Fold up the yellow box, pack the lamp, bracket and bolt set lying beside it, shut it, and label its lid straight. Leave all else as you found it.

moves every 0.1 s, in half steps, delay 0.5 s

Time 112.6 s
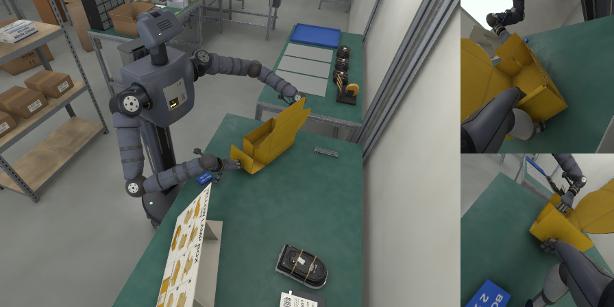C546 R500745450505600505571493570096t515481618i521617615m504615617r488620613l472616593e409719412 L575745522503600501568497573010t515467625i520444623m504439624r487434621l473440609e538683589

R518490513516500488500t500506502i500495502m500500501r500497502l500497502
R517492512514500486500t500502500i500497501m500500501r500497502l500497502 Lt500496499
R515492513513500487500t500505501i500496502m500499501r500497502 Lt500495499i500496501
R518490513513500487500t500501500i500499501r500497501l500498502 Lm500499501
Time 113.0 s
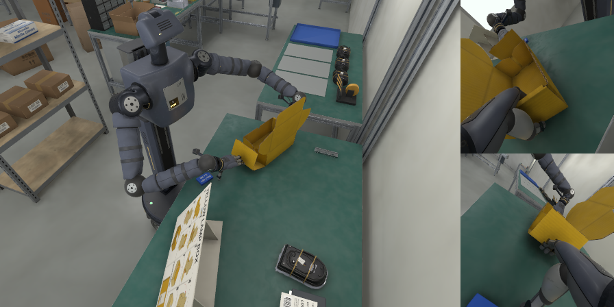C546 R503741453516598514569479569096t515487621i521614618m504613619r488616617l472613596e407721413 L575745522503600501568497573010t515467625i520444624m504439624r487434621l473440609e538683589

R520490514514500486500t500504501i500497502m500499501r500498501l500498502 Lt500495499
R517492514514500486500t500500501i500499501r500498501 Lt500494498i500497501
R517492514514500486500t500504501i500496501m500499501r500498501l500498502 Lt500493498
R518492513513500487500t500506501i500496501m500499501r500498501l500498501
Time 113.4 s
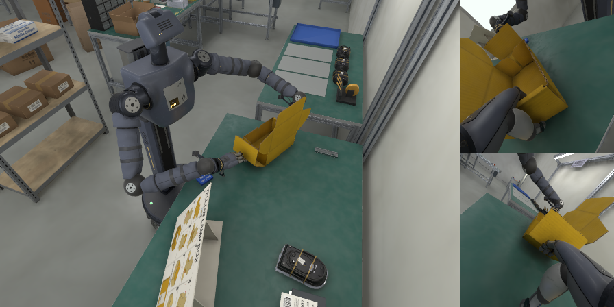C546 R506739456526593525566464565096t515491622i521610620m504611620r488612619l472609599e405724416 L575745522503600500568498573011t515467625i521444624m504439624r487433621l473440609e538683589

R513496507507500493500t500507501i500496502m500499501r500498501l500498501 Lt501493498i500498501m500500501l500501500
Rt500507502i500494503m500493503r500497501l500498501 Lt501491498i500499501
Rt500495501i500496503r500494500l500497502
Rt500493500i500497501m500493502r499497500l500497502
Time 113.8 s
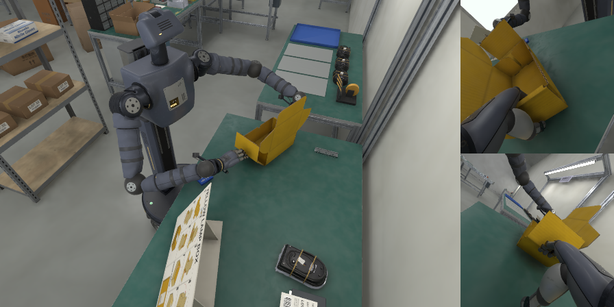C546 R509736460536587535562450561096t515494623i521607622m504608622r488609620l472607601e404726420 L575745522503600500568498573010t515466625i521443623m504439624r487433621l473440609e538683589

Rm500498500r499498499l500497502
Rr500498500 Lt500494498i500498501
R504504501m500501500 Lt500495498i500497501
R506504503m500502500 Lt500496499m500499501
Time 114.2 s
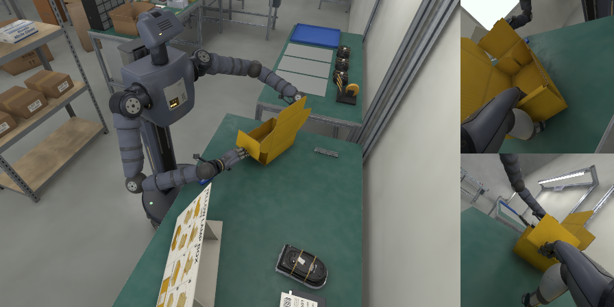C546 R511734462541582540558443557088t515501624i521603624m504604624r488606622l472604602e404728422 L575745522502600500568499573010t515466625i521443623m504438624r487433621l473441609e538683589

Ri501502500 Lt500497499i500496502
Rr500501500 Lt500495499i500497502
R506502500500498500500m500502500 Lt500494498i500497501m500499501
Rt500501500i500501500m499500500r500499500
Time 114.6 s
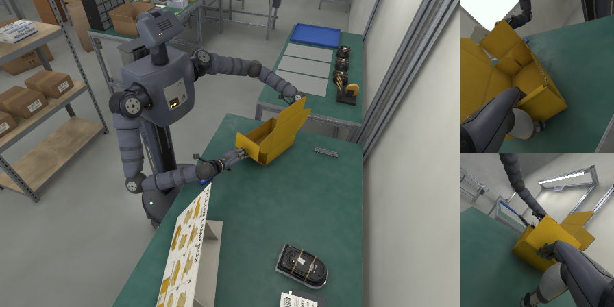C546 R511734462541582540558443557090t515494624i521599625m504598625r487600621l472601604e404728422 L575745522503600500568498573010t515466625i521443623m504439624r487433621l473441609e538683589

R511498506504500496500t500504501i500499500m500499500r500497500l500498501 Lt500495499
R518494516510500490500t500511502i500495501m500497500r500495500l501496502
R525492520514500486500t500520502i500490501m500495500r500496500 Lt501492498i500498501m500500501
R527492522516500485500t501530500i499485502m500492500r500496500l500496502 Lt501491497i500499501
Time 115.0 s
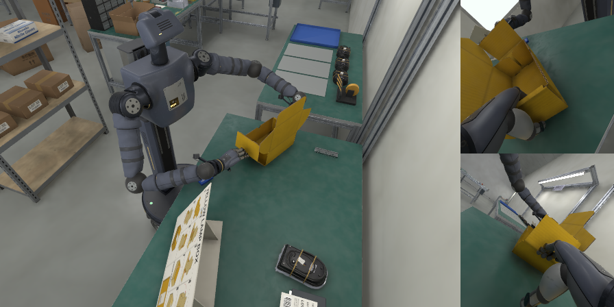C546 R511734462541582540558443557091t515494624i521599625m504599625r488600622l472600605e404728422 L575745522503600500568498573010t515466625i520444624m504439624r487433621l473441609e538683589

R527492522513500487500t501523499i499488501r500497500l500497501 Lt501492498i500498501
R528494523510500490500t501522496i499487500m500493500r500496500l500497501 Lt500493498
R528496523507500493500t499486499i501501498r500492500l500493502
R529498525506500494500t499480499i501503498m500498500r500492500l500497501 Lt500494498
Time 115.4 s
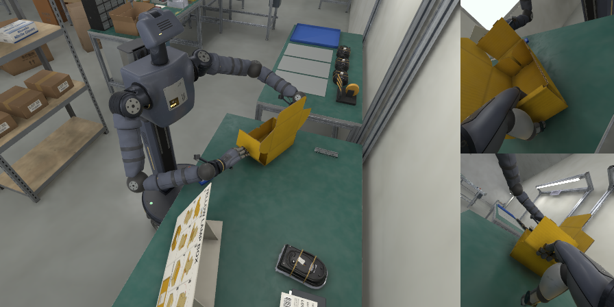C546 R513733464545577545555436555081t515500626i521596626m504596625r488597622l472598606e404729424 L575745522503600500568498573010t515466625i521443623m504439624r487433621l473441609e538683589

R531490526t499476500i501510498m500503500r500498500l500499501 Li500497501
R532480527t500491499i500501499m500501500r500498500l501499501 Lm500499501
R532474527499500504500t500496500i500504500m500504500r500503500l501499501
R532476527496500507500t500501500i500502500m500501500r500501500l500499500 Lt501492498i500498501m500500501
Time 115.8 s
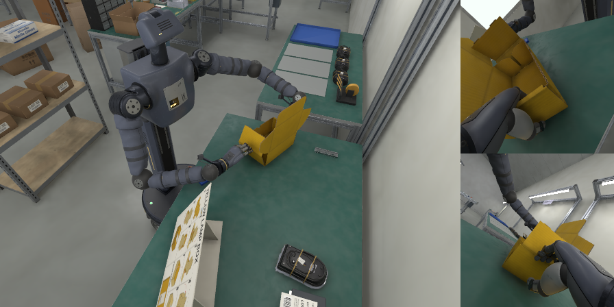C546 R519730469552568551548427548039t516529624i520580627m504587625r488592622l472593607e407733431 L575745522503600500568498573010t515466625i521443623m504439624r487433621l473441609e538683589

R533480529493500507500t500499500i500502500 Lt501491498i500499501
R535486530491500508500t500501500i500499500l499500500e540478481 Lt501490497
R535496530490500510500e541474477
R533506529487500513500t500501500m500500501r500499500l500498501e543472478 Lt501492498
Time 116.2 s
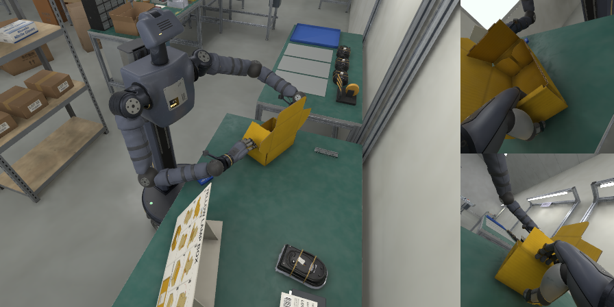C546 R524727475554566553547425547065t515506624i521585625m504586625r488586622l473591609e413733434 L575745522503600500568498573010t515466624i521443623m504439624r487433621l473441609e538683589

R531514526486500517500t500504500i500498500m500499500r500498500e543474484 Lt500493498i500498501
R525520520483502520500t500508500i500496500m500497500r500497500l501498500 Lt500494498i500497501
R520524514480500519500t501515499i500492500m500495499l500498500 Lm500499501
R514528509478500521500t500512499i500494500m500496500r500495500l500495500 Lt500495499
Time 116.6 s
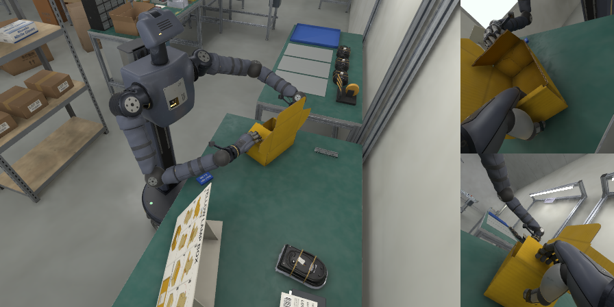C546 R531722481550572549551430551066t515506624i521587625m504587625r488588622l472590609e422730432 L575745522503600500568498573010t515466625i520444623m504439624r487433621l473441609e538683589

R513532507480500522500t500504500i500499500m500499500
R514538509480500522500 Lt501493498
R515536510477500522500
R511530509477500522500 Lt500494498
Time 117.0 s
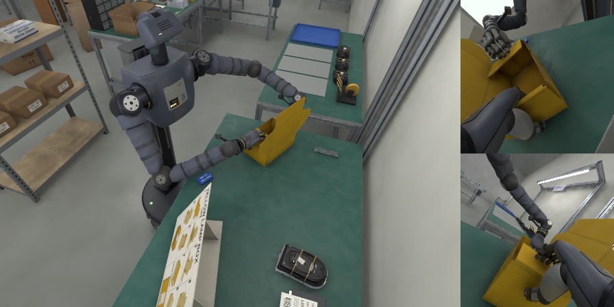C546 R535725486540583540559444558059t515511624i521584625m504586625r488586622l473587610e432724428 L575745522503600500568497573010t515466625i520444623m504439624r487433621l473441609e538683589

R508526506478500524500
R507526504480500522500t501507500i500496500m500497500r500498500l500498500 Lt500493498
R507524504481500518500t501507500i500495500r500496500l500496500 Lt501492498
R506524500483500517500t501508499i500494500m500496500 Li500498501
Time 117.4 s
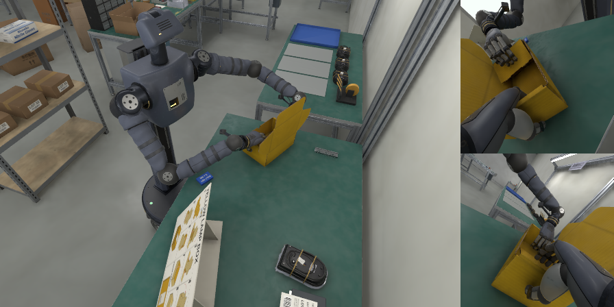C546 R536732486526593525566464566056t515512624i521583625m504584625r488581622l472583610e439719428 L575745522503600500568497573010t515466625i520444623m504439624r487433621l473441609e538683589

R503520497487500515500t500510499i500495500m500496500r500496500l500497500
R500518497491500511500t500511499i500494500m500496500r500496500l500497500
R500516497494500506500t500511499i500494500m500496500r500496500l500496500
R500512494t501511498i500493499m500495499r500496500l500496500
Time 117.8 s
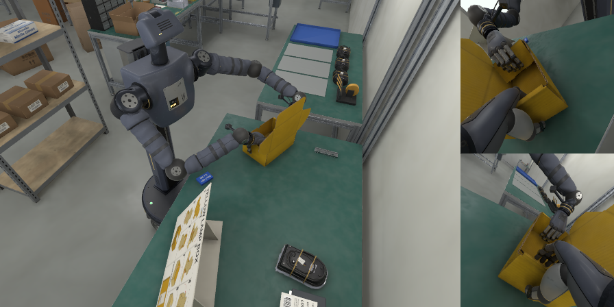C546 R536737487510599509571486570053t515514624i521581625m504583625r488580622l472582610e448714429 L575745522503600500568497573010t515466624i520444623m504439624r487433621l473441609e538683589

R500512494t501512498i500492499m500495500r500496500l500496500
R499512496t501512498i500490499m500495500r500495500l500496500
R497510494t501512498i499490499m500495500r500497499
R499510493t501512498i499489498m500494499r500496499l500497500
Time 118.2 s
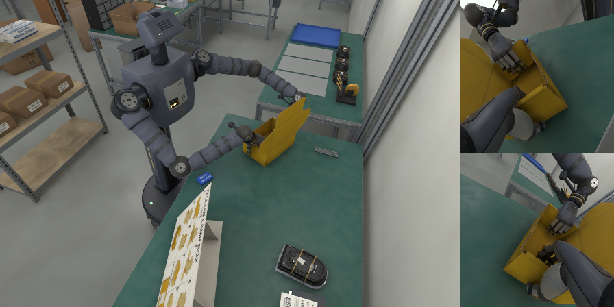C546 R535740486501600500571499570042t515520624i521576625m504578625r488575622l472577610e452711431 L575745522503600500568497573010t515466624i520444623m504439624r487433621l473441609e538683589

R500508494t501512497i499488497m500493498r500496499l500497500
R500508494t501513497i500487497m500493498l500496500
R500512494t501513497i500487497r500496499
R500518494t501513497i500487497m500494499r500496499 Lt500493498i500497501
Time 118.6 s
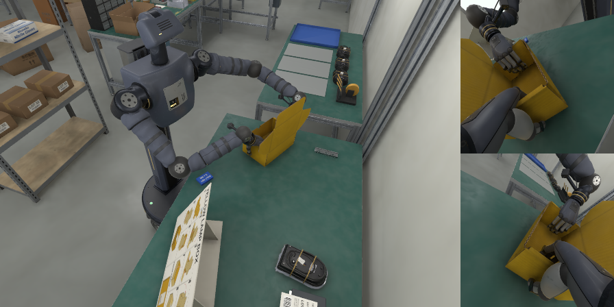C546 R534741485501600500571500570031t515527623i521572625m504573625r488572622l472572610e451711430 L575745522503600500568497573010t515466624i520444623m504439624r487433621l473441609e538683589

R501526496t501513496i499487497m500494499r500496499l501498500
R504536499t501514496i499488497m500494499r500499500l501497499
R503544500t501515495i500489497m500495499l500497500
R503552500t502519493i500492498r500500501l500497500
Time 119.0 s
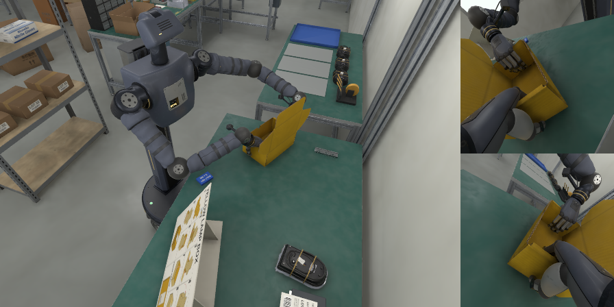C546 R533742484500600500571500570021t516532622i521568625m504569624r488569621l472568610e450712429 L575745522503600500568497573010t515466624i520444623m504439624r487433621l473441609e538683589

R503558500t502521492i500493498m500497500r500499500l500497500
R503562500503500506500t502523491 Lt501492498
R503560500i500496499r500498500
Rt502525490m500498500
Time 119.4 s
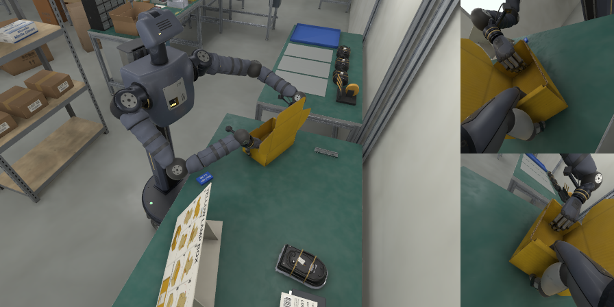C546 R533744483502600499571499570011t516535622i520559623m504562623r488565620l473565609e449713429 L575745522504600501568497573010t515466624i520444623m504439624r487433621l473441609e538683589

R501546499t502526489i500495498r500498500
R499528499t503527488m501499499r500498500
R501522499r500497500
R503522500 Lt501493498
